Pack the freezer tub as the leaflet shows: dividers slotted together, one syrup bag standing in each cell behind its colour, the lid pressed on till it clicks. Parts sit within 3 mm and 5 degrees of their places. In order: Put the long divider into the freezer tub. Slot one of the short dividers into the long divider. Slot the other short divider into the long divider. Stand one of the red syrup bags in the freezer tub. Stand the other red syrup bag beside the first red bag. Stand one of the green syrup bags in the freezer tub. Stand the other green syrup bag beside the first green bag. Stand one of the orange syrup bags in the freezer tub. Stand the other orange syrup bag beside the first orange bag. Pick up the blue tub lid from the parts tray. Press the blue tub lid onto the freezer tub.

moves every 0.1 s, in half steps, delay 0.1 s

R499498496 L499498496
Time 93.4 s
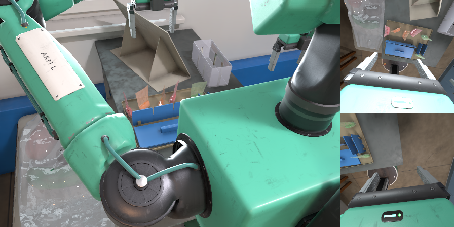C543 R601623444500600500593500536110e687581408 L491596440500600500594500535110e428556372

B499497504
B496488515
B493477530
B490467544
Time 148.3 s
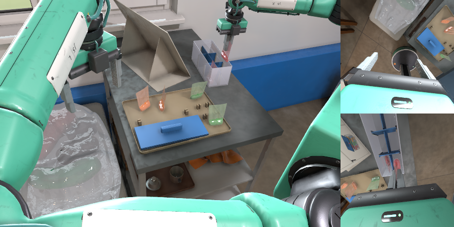C543 R564643505500600501596500527002e656584480 L463596364500600500567500574110e458565274

hold
hold
hold
hold
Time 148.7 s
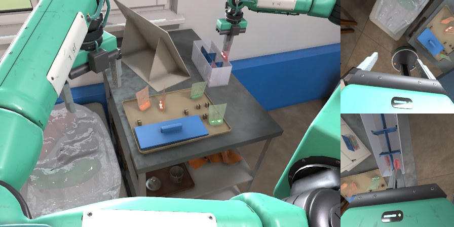C543 R564643504500600501596500527002e656584480 L463596364500600500567500574110e458565274

R501510497499500498500
R501526497500502494500
R502548499502502493500e482508504
R502564499502500493500e482514504
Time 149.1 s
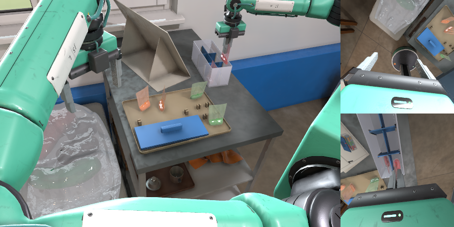C543 R564648504503600501596497526002e654585480 L463595364500600500567500574110e458565273

R504570499502500493500e480520504
R504574499503500495500e476518504
R504566499503500495500e476518504
R501554497503500495500
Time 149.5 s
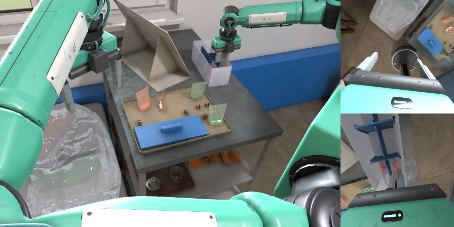C543 R564665505507600502596492526002e651588481 L463596364500600500567500574110e458564273

R501534497501500497500
R504520499499500498510
R502506499500500500507
hold
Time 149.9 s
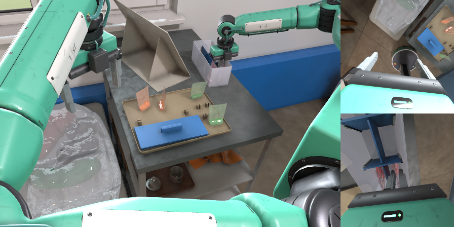C543 R564672505510600502596490526011e648592481 L463595364500600500567500574110e458565274

hold
hold
hold
R499478498
R499456498
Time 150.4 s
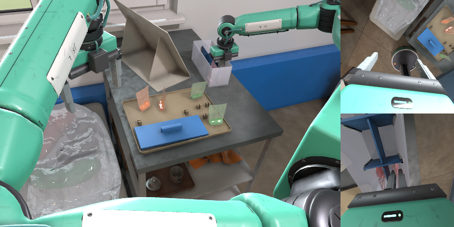C543 R564672505510600502596490526008e648592481 L463596364500600500567500574110e458565274

R501436497
R501426496
R495436491500508500500
R490456482500516500500
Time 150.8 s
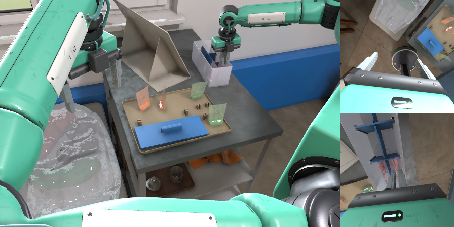C543 R564659504509600502596490526008e650588481 L463596364500600500567500574110e458565274

R484470476501526502500
R478478471499534503500
R477486468499536503500e482492502
R476490466501536502514e477490501
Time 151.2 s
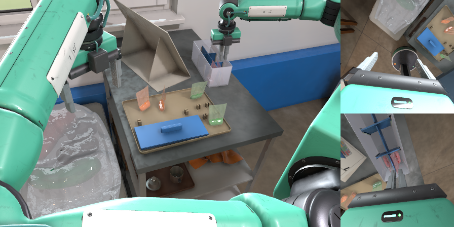C543 R561652500508600500599492507008e648586481 L463596364500600500567500574110e458565274

R476494466501536502500
R474494466501536504500
R474496466501536504500
R476500464499536504500
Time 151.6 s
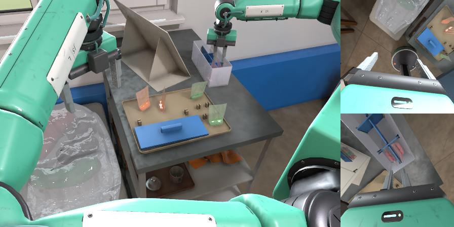C543 R555651493507600499598493480022e645584481 L463596364500600500567500574110e458565274

R476500466499534503500
R477500468501534502500
R474502466501536504500
R476502466501536504500
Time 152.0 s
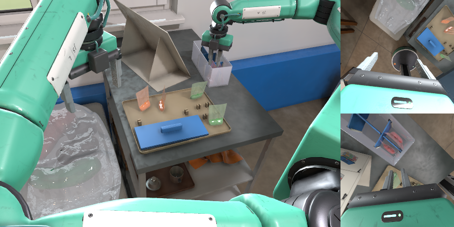C543 R549651486504600498589495454022e641585482 L463596364500600500567500574110e458565274

R476500466503536501500
R476500466503536501500e468494500
R474502466501536504500e475494500
R475502468501536504500
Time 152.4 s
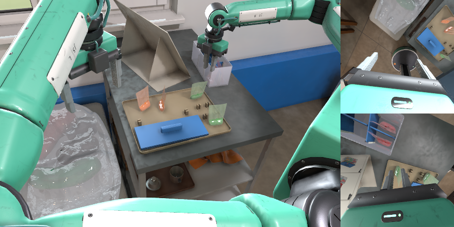C543 R543652478502600498572497431022e636584482 L463595364500600500567500574110e458565274

R477502468503536501500
R477502468503534501500
R477500470501528502500
R483500474501520502500
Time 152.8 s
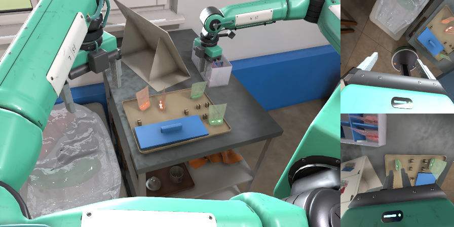C543 R538653471500600500551500414022e631584482 L463596364500600500567500574110e458565273

R491500484
hold
R502498499500500500500
hold
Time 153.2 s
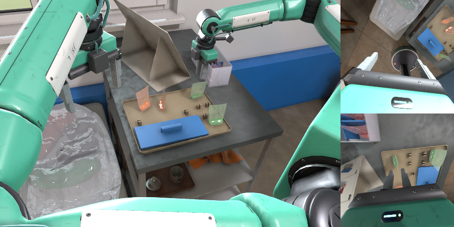C543 R535653468500600500543500410022e628584481 L463596364500600500567500574110e458564273

R502500499
R500510500500502500500
R501524502500504500497
R501544502500504500500
R500560500500502500497
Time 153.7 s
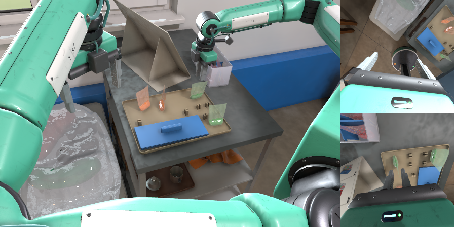C543 R535656468500600500541500409019e627585481 L463596364500600500567500574110e458564273

R501562497e483526499
R502554499500500500497e485520499
R502538499
R501520497501500502497
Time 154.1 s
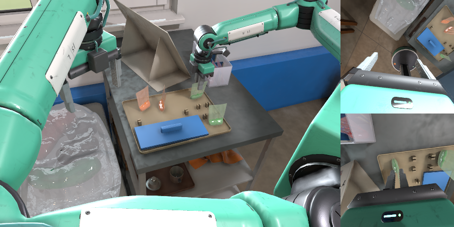C543 R535670468501600499540499408013e625591481 L463596364500600500567500574110e458564273

R502506499
R502500499500500500497
hold
R501498497500500500497
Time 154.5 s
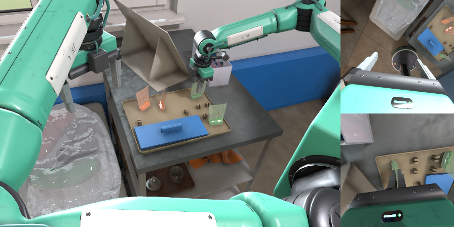C543 R535672468500600500540500408004e625592481 L463596364500600500567500574110e458564273

hold
R502498499
hold
hold
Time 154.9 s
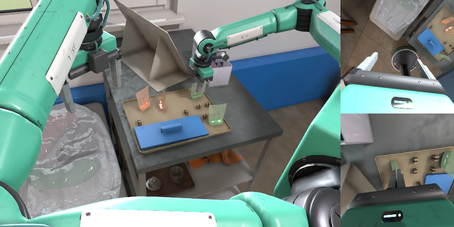C543 R535672468500600499540499408002e625592481 L463596364500600500567500574110e458564273

R502498499501500502509
hold
hold
R502498499
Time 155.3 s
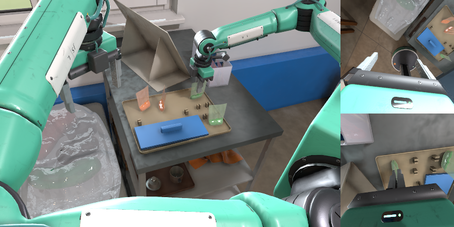C543 R535672468500600500540500408002e625592482 L463596364500600500567500574110e458564273

hold
hold
hold
hold
R502484499
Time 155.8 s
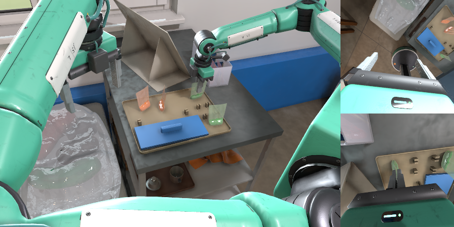C543 R535672468500600500540500408002e626592482 L463596364500600500567500574110e458564273

R502468499500498500500
R503454501500490500500
R503446503502482499500
R503442510500472500500
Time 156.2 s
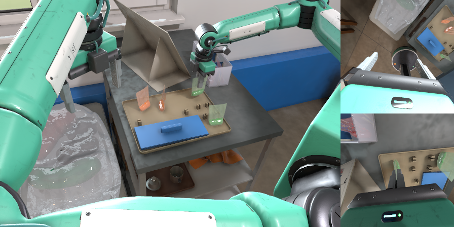C543 R535664469500600500545500411002e627589482 L463596364500600500567500574110e458564273

R506444517499466498500
R506448525500464500500
R508454531500464500500
R511460539500464500500
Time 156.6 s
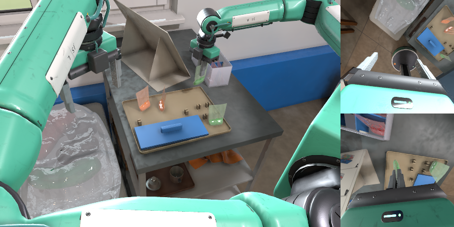C543 R536653473500600500566500425002e629585482 L463596364500600500567500574110e458564273

R512464542500464500500
R514470548502464499500e510486499
R512478551502464499500
R513482553500464500500
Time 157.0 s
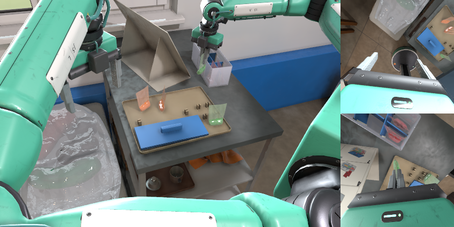C543 R538646484500600500585500447002e632582482 L463596364500600500567500574110e458564273

R516486554500464500500
R514490556500464500500
R514494554502464499500
R514496554502462499500
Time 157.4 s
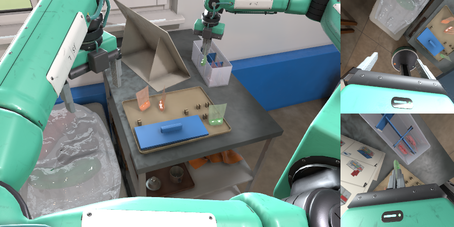C543 R541643496500600499596500472002e635582482 L463595364500600500567500574110e458565273

R514498554500464500500
R516498554500464500500
R516498554502464499500
R514498554502464499500
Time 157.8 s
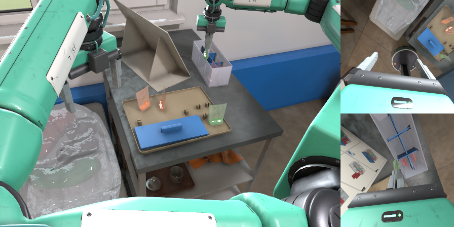C543 R544643509500600499600500500002e635583482 L463596364500600500567500574110e458565273

R513498553500464500500
R510498543500472500500
R508498531503480501500
R505496515
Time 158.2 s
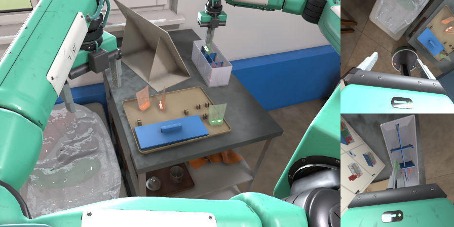C543 R546643520500600499597500524002e633584482 L463596364500600500567500574110e458565273

R503496503500498500500
hold
hold
hold
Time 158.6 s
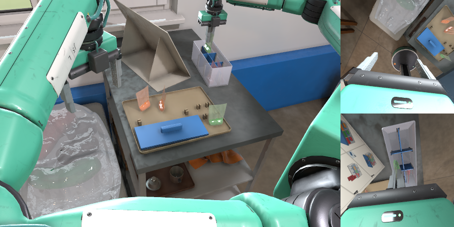C543 R546643521500600500596500526002e633584482 L463596364500600500567500574110e458565273

hold
hold
R501498496
hold
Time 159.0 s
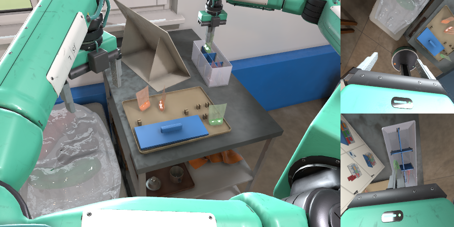C543 R546643521500600500596500526002e633584482 L463596364500600500567500574110e458565273

hold
hold
R501510497501500502500
R501526497500498506500
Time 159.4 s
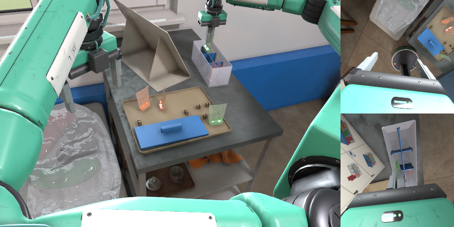C543 R546644521500600500596500526002e633584482 L463596364500600500567500574110e458565273

R501546497498498507500e503520501
R501564497498500507500e499526503
R499574498498500507500e499532503
R499574498498500507500e496530501
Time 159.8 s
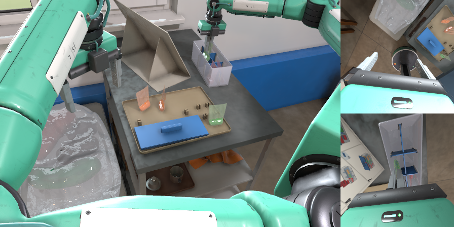C543 R546656521495600498596505527002e635589482 L463595364500600500567500574110e458564273

R499566496500500506500e496532499
R499552498500500506500
R501536497
R501520497501500502510
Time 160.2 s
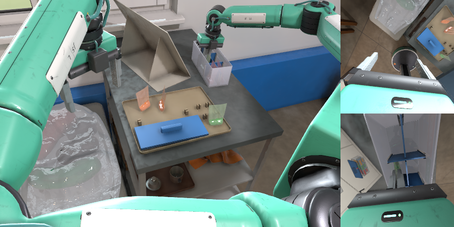C543 R546670520491600497596510527002e635595482 L463595364500600500567500574110e458564273

R499506498500500500507
R501500497500500500500
hold
hold
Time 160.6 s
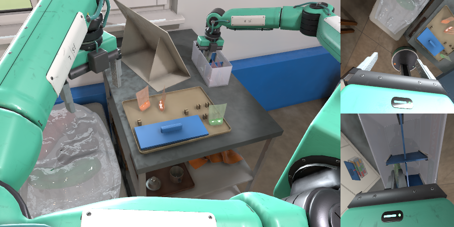C543 R546672520491600497596510527008e635596482 L463596364500600500567500574110e458564273

hold
R499476498
R499452498
R501428497
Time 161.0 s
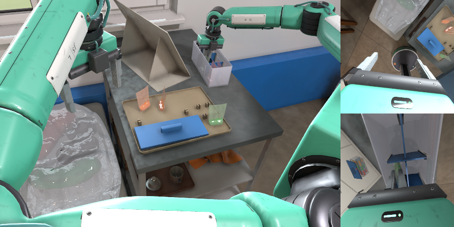C543 R546669520490600497596510527008e635596482 L463596364500600500567500574110e458564273

R502416493500504500500
R503426476500512500500
R503444459499522498500
R503462444499530498500
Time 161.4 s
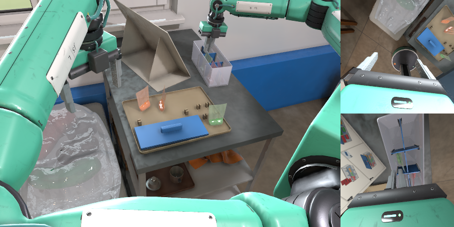C543 R546653517490600498597510520008e638590482 L463596364500600500567500574110e458564273

R502478436499534498514e516484499
R505490431499536498500e510482499
R504494429499536498500e510492499
R504500429499536498500e508502499
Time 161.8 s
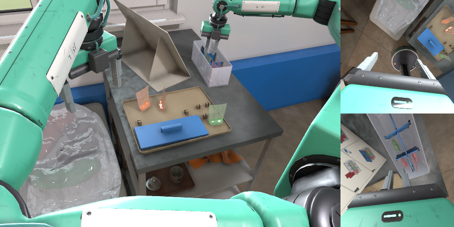C543 R547649501492600501599508491022e644586482 L463596364500600500567500574110e458565273

R505500431499536498500e500498500
R504502429499536496500e496494499
R504502429499536498500
R504502429497536499500
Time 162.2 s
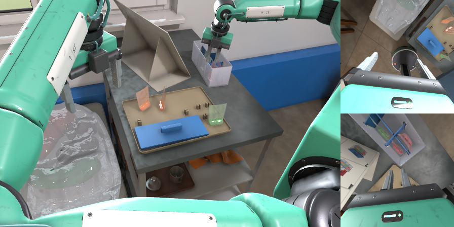C543 R547650488494600503594506467022e645585481 L463596364500600500567500574110e458565274

R505502431497536499500
R504504429497536499500
R504504429497536497500
R504502429497534497500
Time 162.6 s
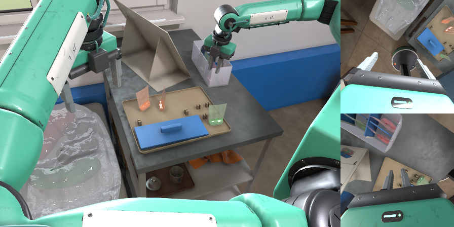C543 R548651472496600503581505442022e644584481 L463595364500600500567500574110e458565274

R504502429499536498500
R504502429499536498500
R504502429497536499500
R505502431496536499500e475494500
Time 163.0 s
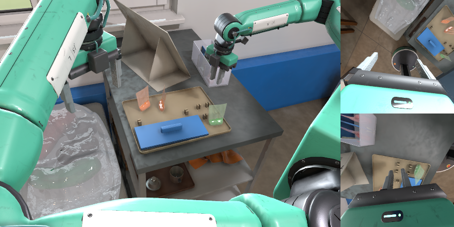C543 R549651457499600503563503422022e640584482 L463596364500600500567500574110e458565274

R504502429497536499500
R504502429498536501500
R505504431498534501500
R504502440497528499500
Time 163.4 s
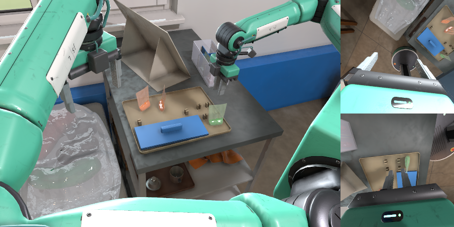C543 R550652439500600501536501407022e633583482 L463596364500600500567500574110e458565273

R503502453497520499500
R504500473498510501500
hold
R502498499
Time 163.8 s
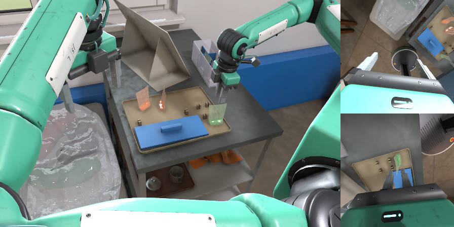C543 R550653433500600500527500404022e629584482 L463596364500600500567500574110e458565274

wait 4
R502500499
hold
hold
hold
R504510501
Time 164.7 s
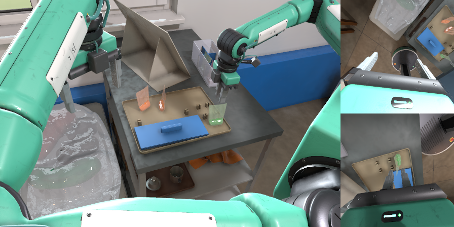C543 R550653433500600500527500404022e630584482 L463596364500600500567500574110e458565273

R507524502500500500497
R506544500
R504560501e492526501
R502564499500502500497e487524500
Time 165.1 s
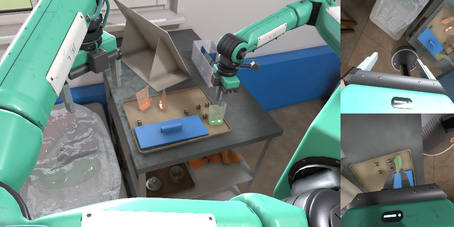C543 R551659434500600500527500404019e630587482 L463596364500600500567500574110e458565273

R502556499
R502538499501500502497
R502518499
R504506499500500500497
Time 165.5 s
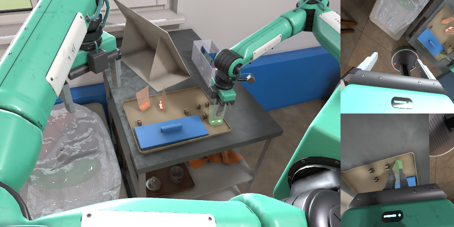C543 R550671434500600500527500404013e628592482 L463596364500600500567500574110e458565274

hold
R501498497500500500497
hold
R502498499500500500497
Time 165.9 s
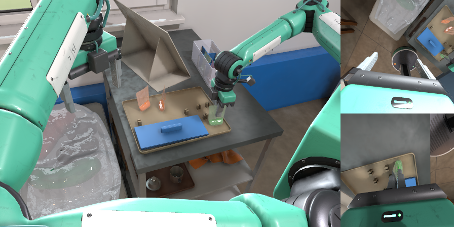C543 R551672434500600500526500404004e628592482 L463596364500600500567500574110e458565274

R502496499
R500486500
R500472500501498502500
R501452504501492502500
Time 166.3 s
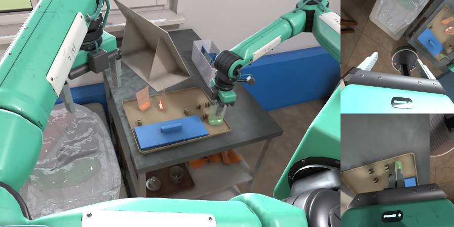C543 R551670434500600500527500404002e629591482 L463596364500600500567500574110e458565274

R503434510500484500509
R505430522500476500500
R504434532500470500500
R504442545499466498500
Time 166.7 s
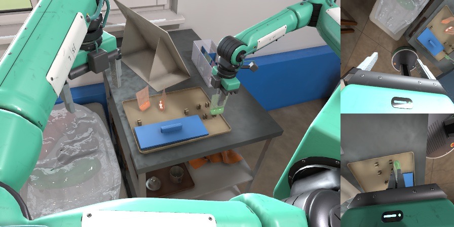C543 R551658436499600500538500407002e632586482 L463596364500600500567500574110e458565274

R506452557501466497500e529474499
R507462565502466499500
R507470567500466500500
R508478571500466500500
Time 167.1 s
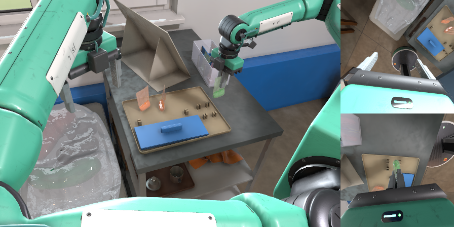C543 R552647449500600500560500420002e640581481 L463596364500600500567500574110e458565273

R509484573501466502500
R509488573503466501500
R507492573502466499500
R507496573502466499500
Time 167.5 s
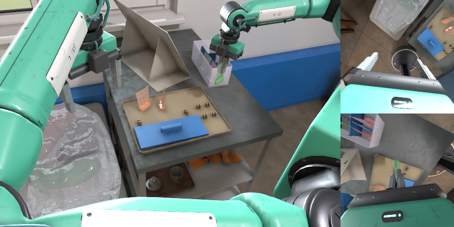C543 R553644465500600500579500439002e647582481 L463596364500600500567500574110e458565273

R508498575500466500500
R508498575500466500500
R507498573502466499500e500498500
R507498573502466499500e500498500
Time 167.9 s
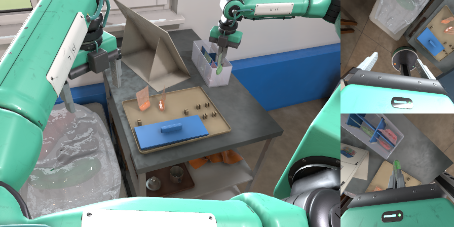C543 R555643482500600499592500461002e649583481 L463596364500600500567500574110e458565273

R507498573502466499500e492500501
R509500573500466500500
R507498573501466502500
R507496573503466501500
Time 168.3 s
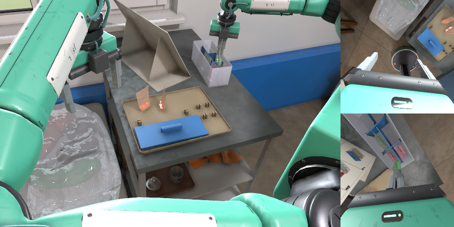C543 R556643499500600499599499487002e649583481 L463596364500600500567500574110e458565274

R509498573502466499500
R508498571502466499500
R505498568502468499500
R504498551500476500500
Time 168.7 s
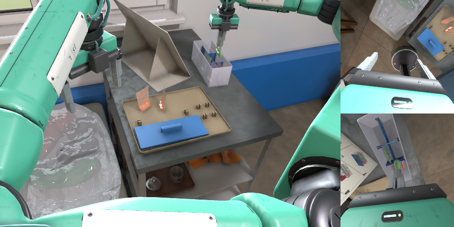C543 R558643516500600500599500513002e646584481 L463595364500600500567500574110e458565274

R504498532500482500500
R502496514
hold
hold
